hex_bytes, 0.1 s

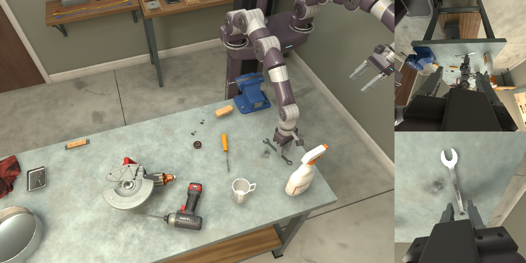R 348 1066 730, 8 99 -11, 82 0 57, 34. L 621 798 863, -56 81 -16, 12 -11 -99, 80. Base. Camera 2007, -3 78 62, 100 3 0

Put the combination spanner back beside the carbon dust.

85A82D7078037F77FF5C980080080080080080026C800800800
